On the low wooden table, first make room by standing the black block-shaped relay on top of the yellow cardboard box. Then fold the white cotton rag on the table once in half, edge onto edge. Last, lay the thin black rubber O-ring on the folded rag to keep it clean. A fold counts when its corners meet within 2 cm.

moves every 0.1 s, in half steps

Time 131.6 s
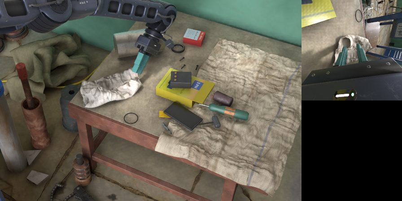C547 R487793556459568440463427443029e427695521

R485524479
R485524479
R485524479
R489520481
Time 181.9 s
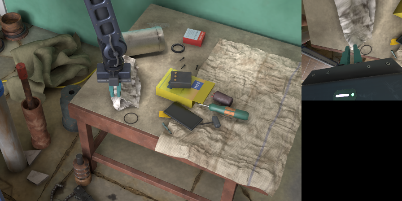C547 R471795530500600500600500501012e439616516

R507546500
R497550495
R491550494
R490542492
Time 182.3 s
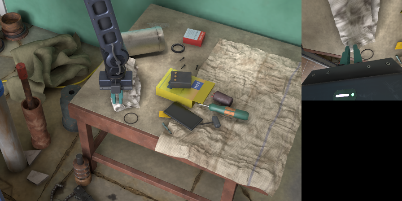C547 R471804530499600500600501501012e441624516

R492532496
R495518496
hold
hold
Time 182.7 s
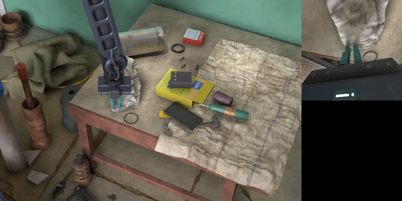C547 R470808529500600500600500501012e442628516

hold
hold
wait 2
R500478500
R500456503
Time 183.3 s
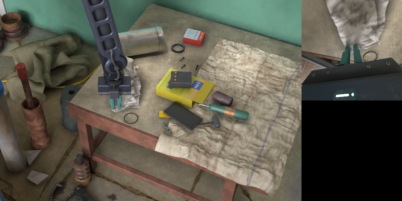C547 R470807529500600500600500501012e442627516

R502432516e475440513
R500428534
R498442567
R500468593
